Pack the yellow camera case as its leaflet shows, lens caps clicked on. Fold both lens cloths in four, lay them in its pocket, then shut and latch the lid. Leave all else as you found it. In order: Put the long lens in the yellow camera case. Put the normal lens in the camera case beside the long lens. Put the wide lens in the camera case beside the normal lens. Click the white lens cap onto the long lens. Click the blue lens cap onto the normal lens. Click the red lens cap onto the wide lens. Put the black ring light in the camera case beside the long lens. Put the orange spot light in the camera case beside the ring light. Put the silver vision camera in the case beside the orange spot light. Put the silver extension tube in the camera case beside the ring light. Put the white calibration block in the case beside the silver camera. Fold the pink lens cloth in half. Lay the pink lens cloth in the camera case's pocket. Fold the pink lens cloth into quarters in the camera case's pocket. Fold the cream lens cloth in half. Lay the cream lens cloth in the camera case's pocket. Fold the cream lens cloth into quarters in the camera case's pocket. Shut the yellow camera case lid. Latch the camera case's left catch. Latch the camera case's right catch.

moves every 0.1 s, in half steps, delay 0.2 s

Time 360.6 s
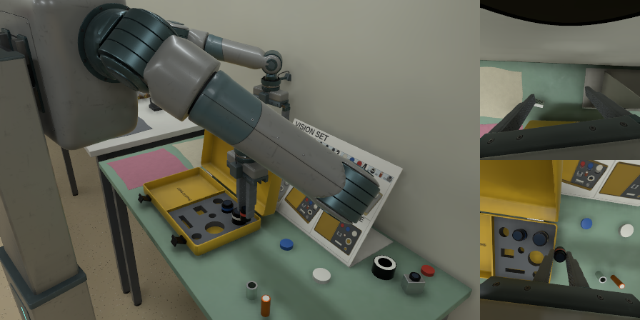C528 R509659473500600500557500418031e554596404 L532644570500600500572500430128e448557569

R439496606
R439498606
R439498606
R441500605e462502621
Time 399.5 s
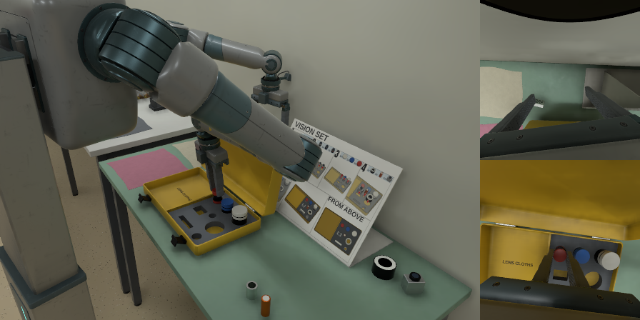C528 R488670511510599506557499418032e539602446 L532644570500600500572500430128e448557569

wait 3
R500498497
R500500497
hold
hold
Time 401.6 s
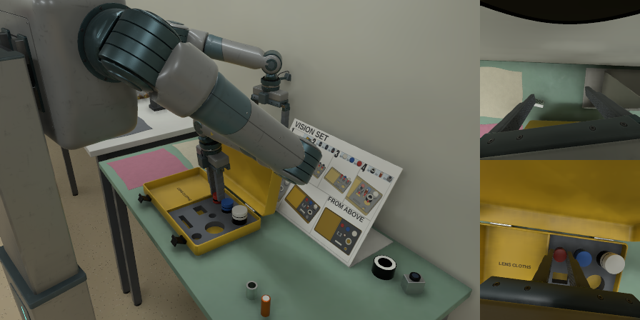C528 R488673511508599506557500418032e539603444 L532644570500600500572500430128e448557569

R497508500
R497510500
R499512498
R499514498
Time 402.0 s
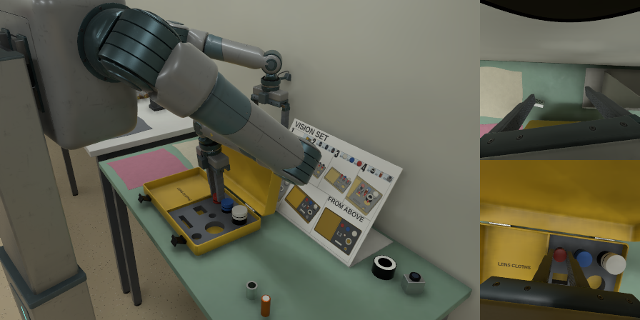C528 R488674511509599506557500418032e539603444 L531644570500600500572500430128e448557569

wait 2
R499506498
R499502498
R499496498
R499492498
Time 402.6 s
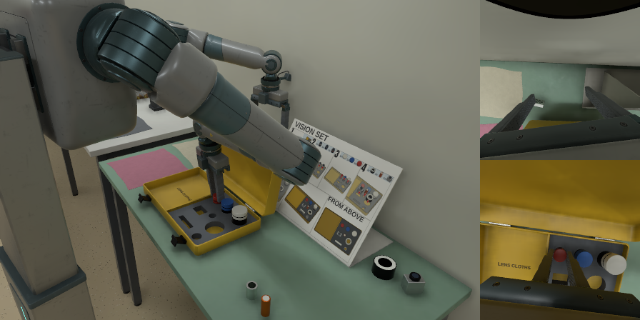C528 R488674511508599506557500418032e539603444 L531644570500600500572500430128e448557569

hold
hold
hold
hold
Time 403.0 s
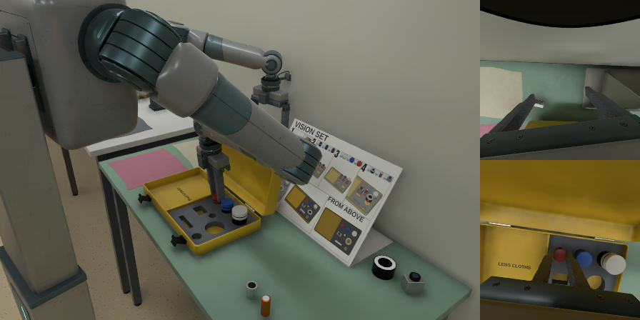C528 R488674511508599506557500418032e539603444 L532644570500600500572500430128e448557569

hold
R499500498
R499504498
hold
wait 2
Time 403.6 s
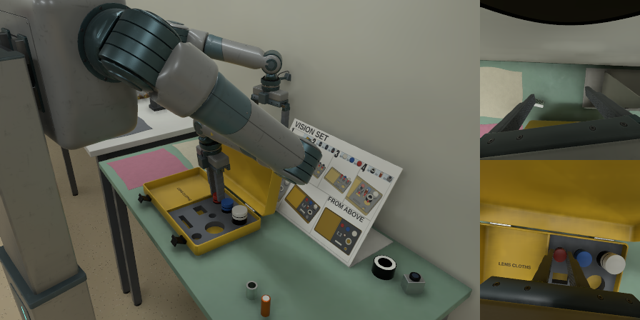C528 R488674511508599506557500418032e539603444 L532644570500600500572500430128e448557569

hold
R497498500500500500510
R497498500500500500508
hold
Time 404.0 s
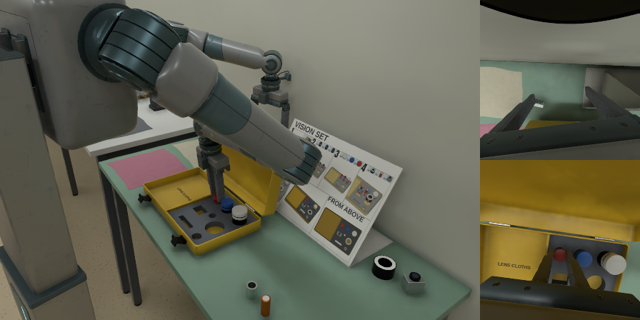C528 R488674511508599506557500418042e539603444 L532644570500600500572500430128e448557569

hold
hold
hold
hold
hold
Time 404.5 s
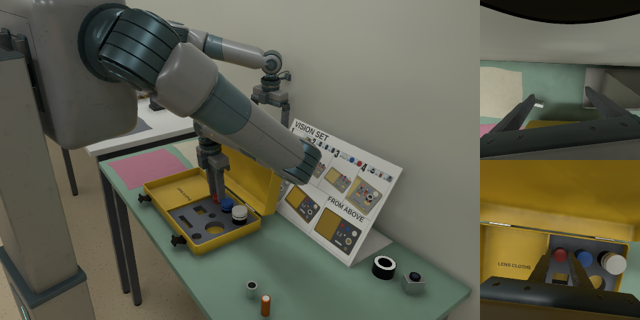C528 R488674511508599506557500418040e539603444 L532644570500600500572500430128e448557569

hold
R499490498
R499478498
R500456500
R502438496e513482507
R513428481
R528428462500498500503
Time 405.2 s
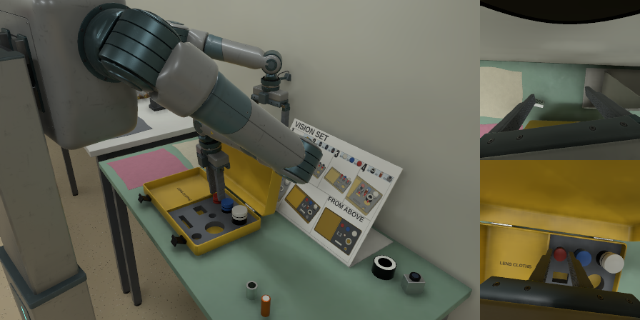C528 R488672511508599506557500418040e540602444 L532644570500600500572500430128e448557569

R546448437
R558470419
R566488407499498498500
R571494404500496497504
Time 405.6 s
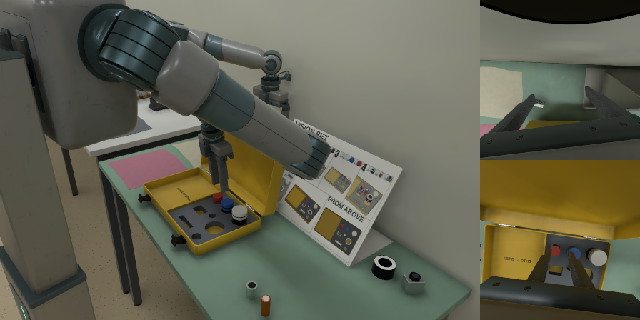C528 R492661507508599506558501418043e545598441 L531644570500600500572500430128e448557569

R573498402
R573498402
R573498399499498498500
R574498398500498500504
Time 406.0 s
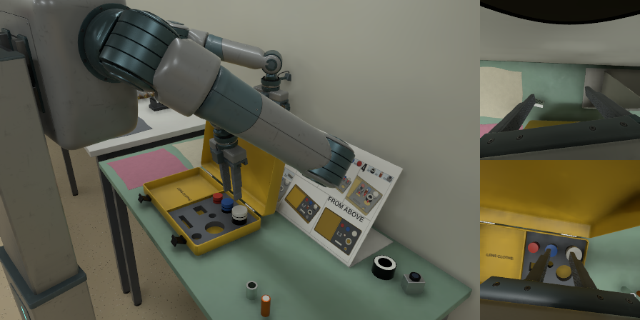C528 R504660491509599507559500419047e555592420 L532644570500600500572500430128e448557569

R574498398500496500500
R573498399
R571498401500496497500
R573498402500498497505
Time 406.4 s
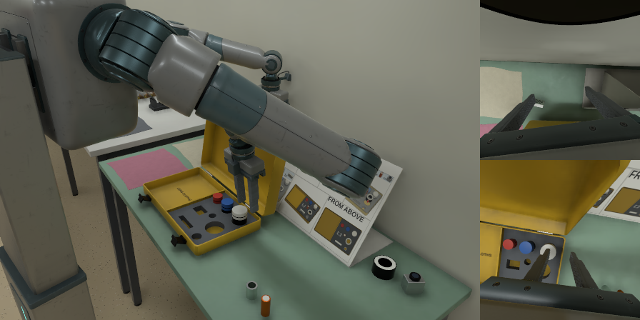C528 R516660475509599507560501420051e561584400 L532644570500600500572500430128e448557569

R573498402500498497500
R573498402
R574498401500498500500
R573498399500496500504
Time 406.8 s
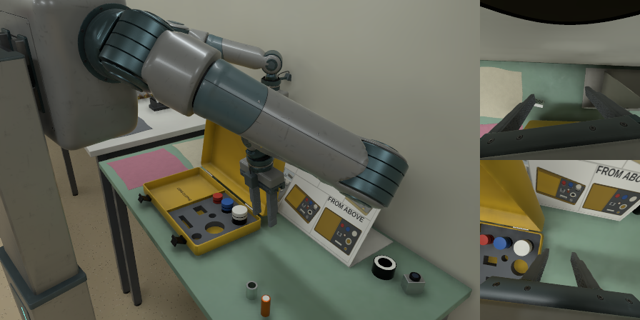C528 R526660462510599508561500421056e562577385 L532644570500600500572500430128e448557569

R574496401
R573496402500496497500
R578498406
R585500411500498497504
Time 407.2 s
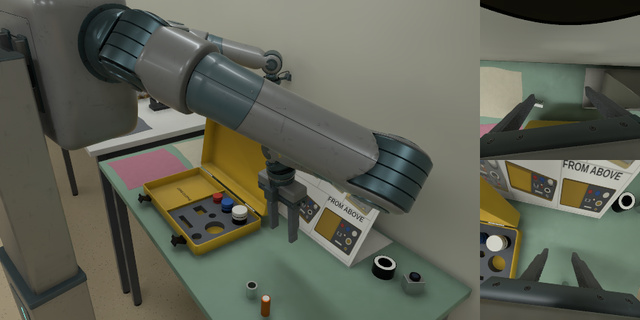C528 R538660446509599508563500422060e560566366 L532644570500600500572500430128e448557569

R592502420502498499500
R598502430502498499500
R605506448
R612508466500500497503
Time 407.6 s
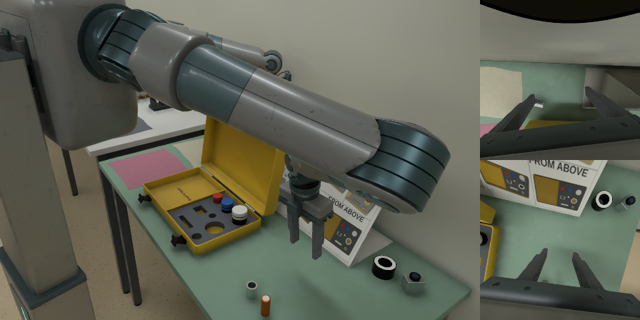C528 R553660431510599509564500423064e555553349 L532644570500600500572500430128e448557569

R615512486
R619514504
R616516519
R616520529500500500500
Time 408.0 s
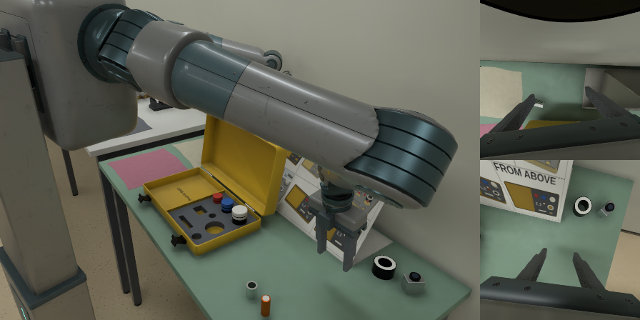C528 R571662426511599509564500423067e555551348 L532644570500600500572500430128e448557569

R608526538
R602530546e531538573
R586532549
R571530546
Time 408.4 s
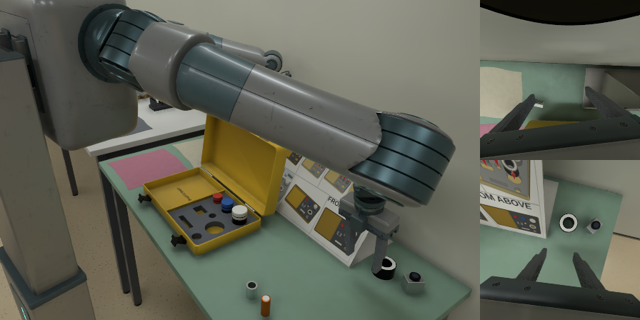C528 R589666430510599509564500423067e559556356 L532644570500600500572500430128e448557569

R552524538
R536516528
R518508516
hold
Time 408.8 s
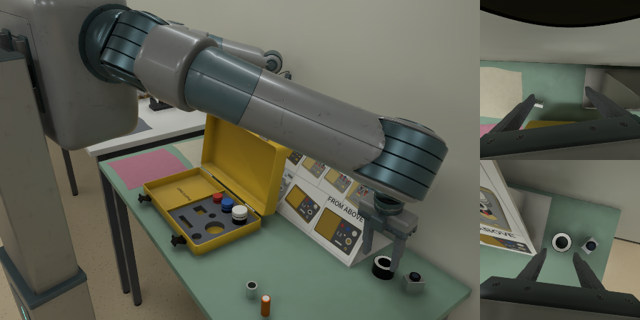C528 R600671437510599509564500423067e562560365 L532644570500600500572500430128e448557570

hold
R498498501
hold
hold
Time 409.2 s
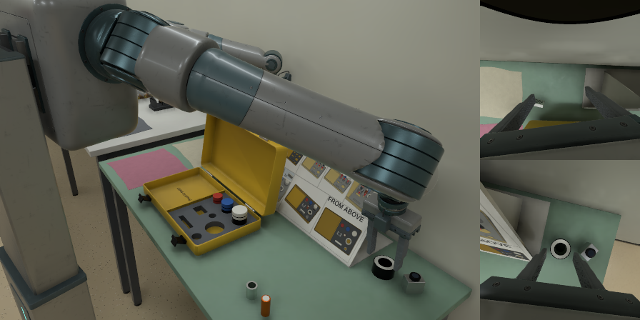C528 R602672438510599509564500423067e562561366 L532644570500600500572500430128e448557570

hold
hold
hold
R496496501
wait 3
R498500501
R503504503
R508512506
R510520510
R509526508
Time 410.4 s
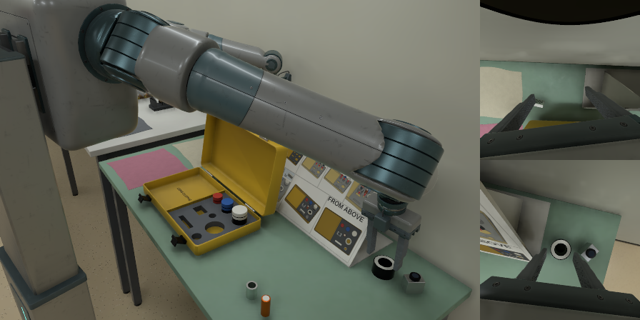C528 R602673439510599509564500423067e562562367 L532644570500600500572500430128e448557569

R508528506
R503524503
R500518500
R497510500
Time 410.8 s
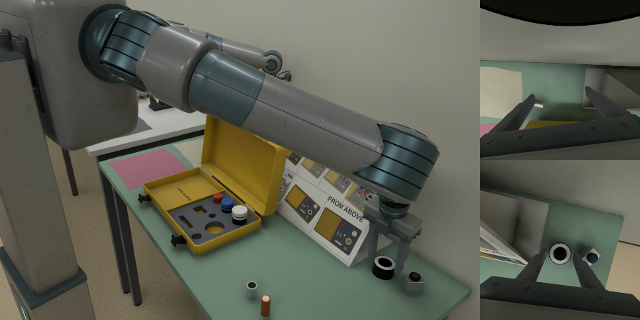C528 R604677440510599509564500423067e563565371 L532644570500600500572500430128e448557569

hold
hold
hold
hold
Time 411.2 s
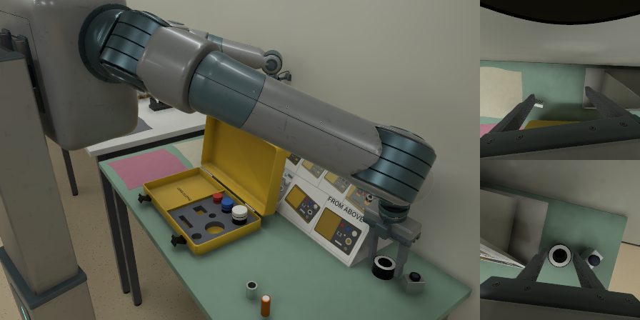C528 R604679440510599509564500423067e563566371 L532644570500600500572500430128e448557570

R497496500499500498460
R497496500499500498460
R497496500500500500460
R497496500500500500490
R497496500502500499490
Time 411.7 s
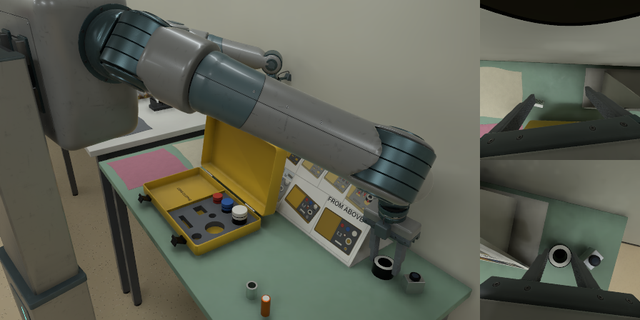C528 R604679440511599509564500423055e563566371 L532644570500600500572500430128e448557570

R497496500502500499490
hold
R497496500500500500500
hold
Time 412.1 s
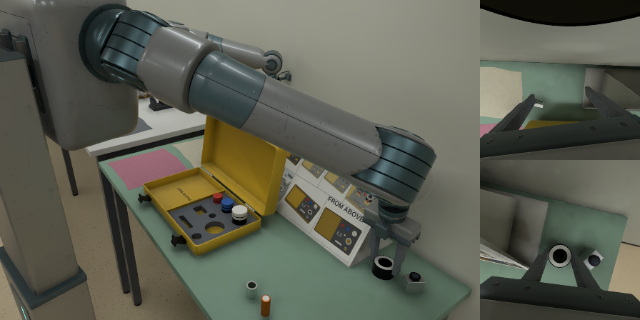C528 R604679440511599509564500423055e562565371 L532644570500600500572500430128e448557570

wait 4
R494488499
R493476498
R491456495
R482438491
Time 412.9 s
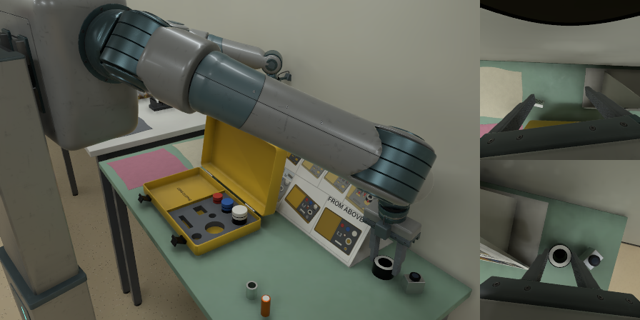C528 R604679440511599509564500423055e562565370 L532644570500600500572500430128e448557570

R465426479
R444424469
R422440455
R405460446
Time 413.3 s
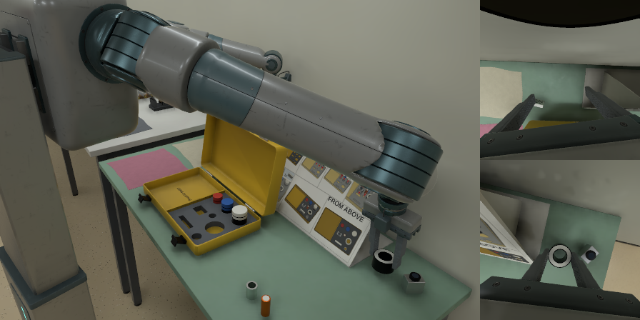C528 R601670438511599509564500423055e561559364 L532644570500600500572500430128e448557570

R393476445
R387482450
R383486464
R378488480
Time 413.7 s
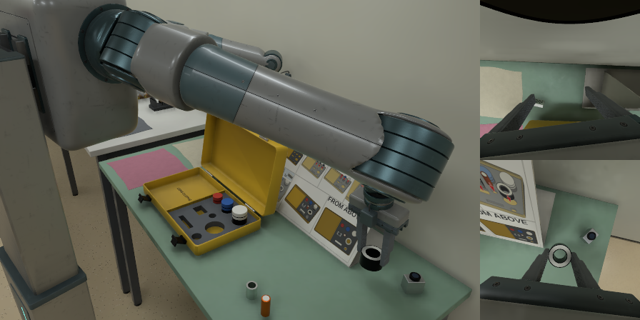C528 R590664432512599509564500423055e558554355 L532644570500600500572500430128e448557570

R374492497498502501500
R374492513500504500500
R377494526
R378496537501504502500e511532532
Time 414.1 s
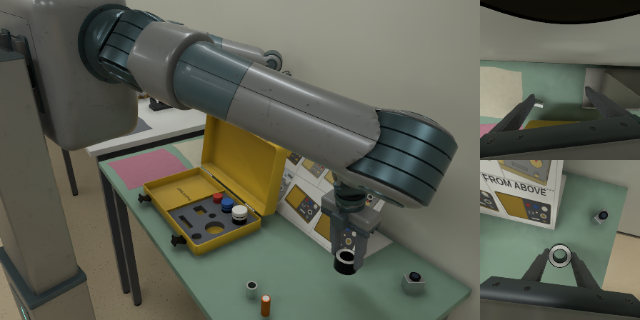C528 R569662427511599509564499423055e555552349 L532644570500600500572500430128e448557569

R380498543501504502500
R383498546
R384496548500504500500
R384496548500504500500
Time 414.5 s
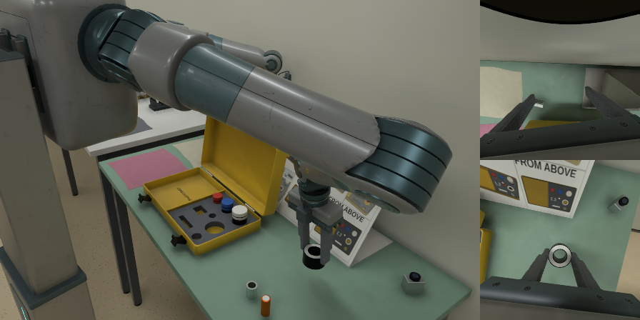C528 R553662432512599509562500422055e556556352 L532644570500600500572500430128e448557569

R384496548500504500500
R384498548500504500500
R385498549500504500500
R385498552
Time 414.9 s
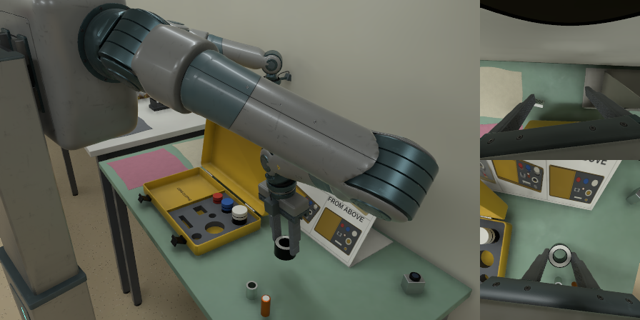C528 R533662440512599509560500420055e558569363 L532644570500600500572500430128e448557569

R388498555500504500500e495590607
R390498561
R395498570
R400498576
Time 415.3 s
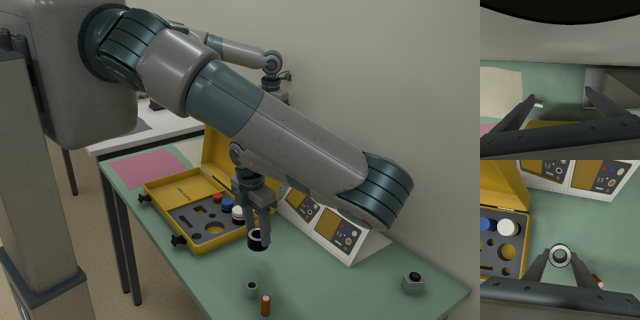C528 R518662447512599508559500419055e558579374 L532644570500600500572500430128e448557569

R406498584
R414498591
R419500594
R426504593e465544634
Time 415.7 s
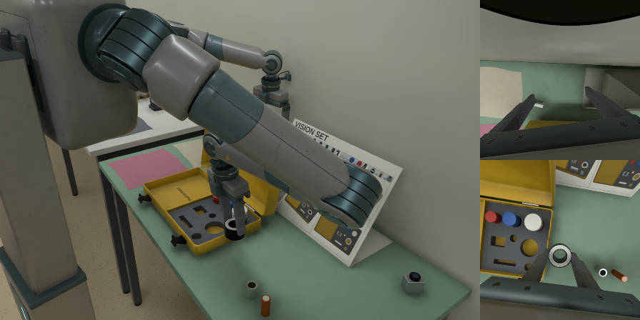C528 R501662460512599508558500419055e553597399 L532644570500600500572500430128e448557569

R440520575e474524611
R458536553e481512575
R474542529e488508536
R487538513
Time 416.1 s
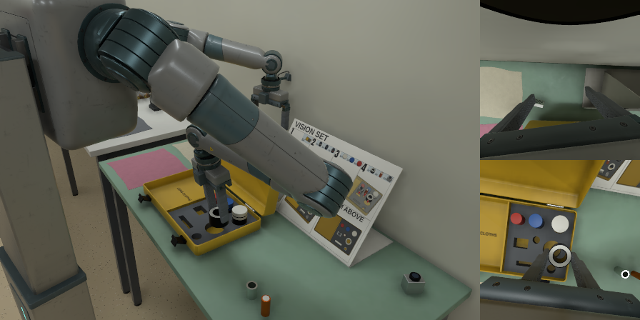C528 R490664474512599508558499419055e548603417 L532644570500600500572500430128e448557569

R494524502501500502500
hold
hold
hold
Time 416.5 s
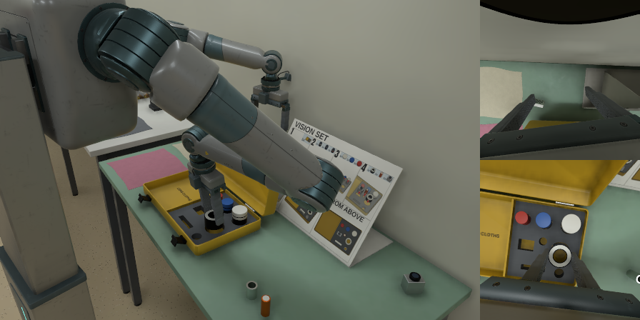C528 R488670477512599508558500419055e546604418 L532644570500600500572500430128e448557569

hold
hold
R499502498
R499504498499502498500
R499508498
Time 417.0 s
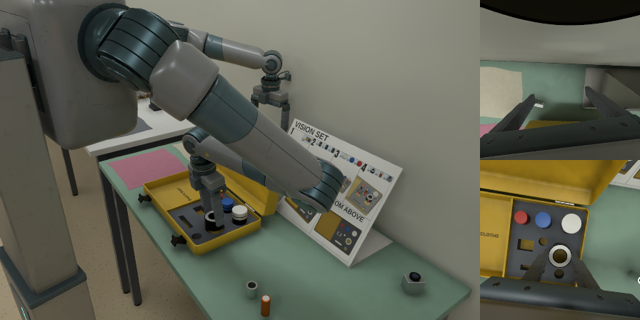C528 R488670477511599508558500419055e546604418 L532644570500600500572500430128e448557569

R499510498
R499512498
R497512500
R497512500
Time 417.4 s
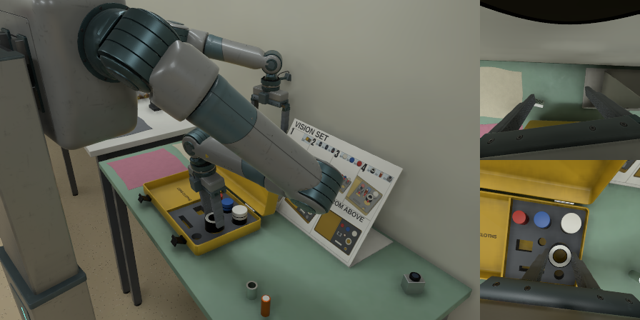C528 R488672476512599507557499418055e546604418 L532644570500600500572500430128e448557569

R497512500
R497512500
R499512498
R499512498
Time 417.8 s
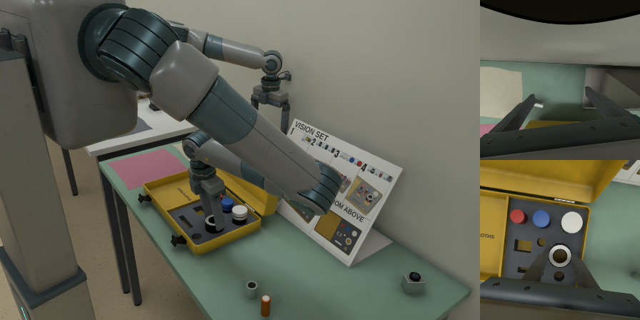C528 R488674476512599507557499418055e545605418 L532644570500600500572500430128e448557569

R499514498
R497514500
R497512500
hold
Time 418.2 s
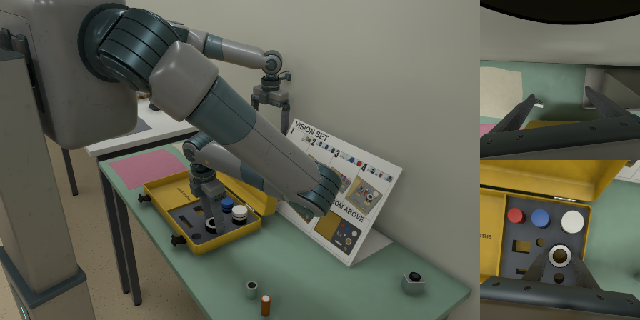C528 R489676476512599507557499418055e545605417 L532644570500600500572500430128e448557569

R499498498
hold
hold
hold
hold
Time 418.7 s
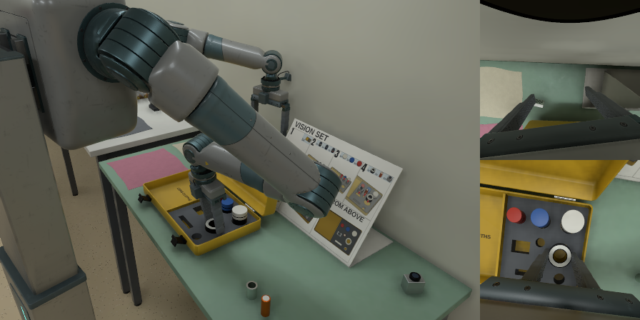C528 R489677476512599508557500418055e545606417 L532644570500600500572500430128e448557569

R497498500
R497498500500500500510
hold
hold
hold
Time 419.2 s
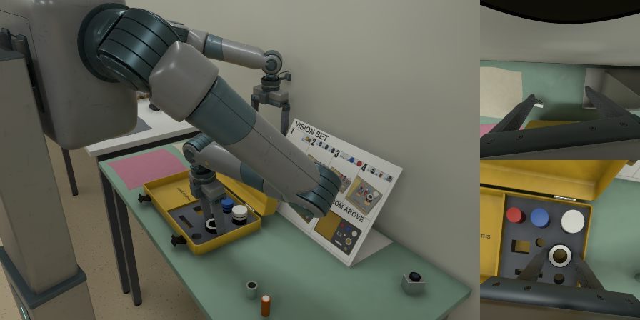C528 R488677476512599508557499418065e545606417 L532644570500600500572500430128e448557569

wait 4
R499500498
hold
hold
R497490500
R497480500
R499460498
R502446493500500500497
R517446470498500501500
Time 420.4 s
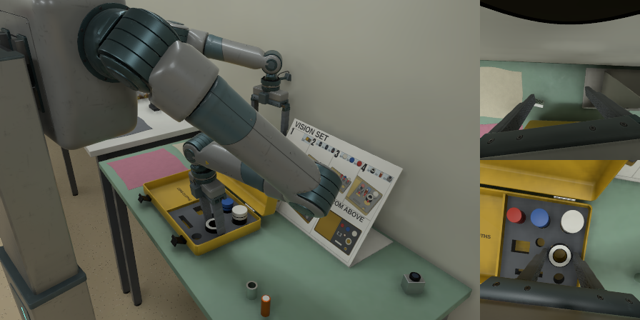C528 R488676476512599508557500418065e545605417 L532644570500600500572500430128e448557569

R533458445497500503497
R546474421495500507500
R555486409495500507497
R557492402495500507500
